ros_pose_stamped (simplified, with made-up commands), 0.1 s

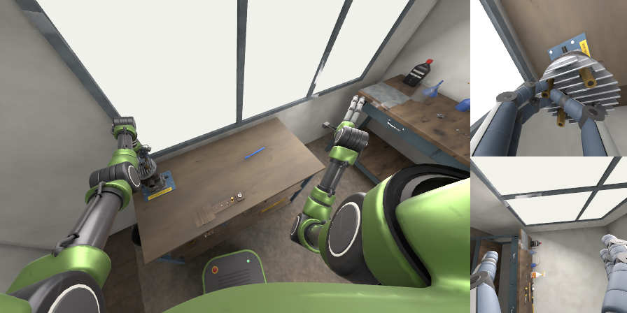R 548 -613 536, 77 -64 0, 0 0 100, 126, tips 0 -87 139, 12 86 140, -12 85 140. L 719 365 272, 25 3 -97, -94 25 -23, 0, tips 0 10 144, 12 -9 146, -12 -1 143. Base. Camera 106 -14 1029, 56 -12 -82, -22 -98 0
right_pose: {position: {x: 0.5478, y: -0.6126, z: 0.5359}, orientation: {x: 0.640, y: 0.300, z: 0.299, w: 0.641}}
right_gripper: {position: 0.1261}
right_thumb: {thumb_x: 0.0000, thumb_y: -0.0869, thumb_z: 0.1389}
right_index: {index_x: 0.0115, index_y: 0.0856, index_z: 0.1396}
right_middle: {middle_x: -0.0115, middle_y: 0.0854, middle_z: 0.1399}
left_pose: {position: {x: 0.7188, y: 0.3654, z: 0.2721}, orientation: {x: -0.611, y: 0.782, z: -0.066, w: 0.107}}
left_gripper: {position: 0.0000}
left_thumb: {thumb_x: 0.0000, thumb_y: 0.0096, thumb_z: 0.1439}
left_index: {index_x: 0.0115, index_y: -0.0093, index_z: 0.1463}
left_middle: {middle_x: -0.0115, middle_y: -0.0011, middle_z: 0.1433}
base: {forward: 0.0000, left: 0.0000, turn_left: 0.000}

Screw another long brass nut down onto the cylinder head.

right_pose: {position: {x: 0.5475, y: -0.6134, z: 0.5356}, orientation: {x: 0.640, y: 0.299, z: 0.299, w: 0.641}}
right_gripper: {position: 0.1256}
right_thumb: {thumb_x: 0.0000, thumb_y: -0.0868, thumb_z: 0.1390}
right_index: {index_x: 0.0115, index_y: 0.0866, index_z: 0.1388}
right_middle: {middle_x: -0.0115, middle_y: 0.0855, middle_z: 0.1393}
left_pose: {position: {x: 0.7223, y: 0.3653, z: 0.2744}, orientation: {x: -0.359, y: 0.930, z: -0.021, w: 0.083}}
left_thumb: {thumb_x: 0.0000, thumb_y: 0.0001, thumb_z: 0.1398}
left_index: {index_x: 0.0115, index_y: 0.0008, index_z: 0.1420}
left_middle: {middle_x: -0.0115, middle_y: 0.0011, middle_z: 0.1417}
base: {forward: 0.0002, left: 0.0000, turn_left: -0.001}
